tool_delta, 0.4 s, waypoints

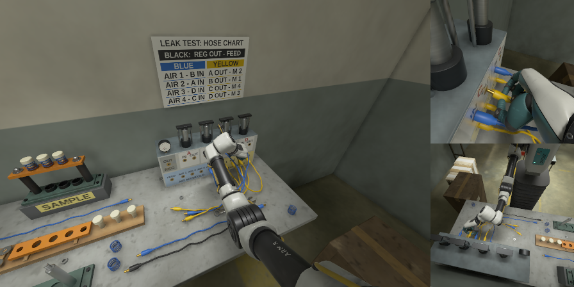R 107 525 660, -15 89 42, 95 0 33, 0, tips 19 38 106, 18 62 108, 6 45 63, -10 43 56, -22 42 51. Base. Head -22 33. Camera 1500, 0 56 83, 100 -1 0

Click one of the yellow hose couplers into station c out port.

R510501492502498495499t502524482i506475483m500499500r500500500l500500500 B500500500
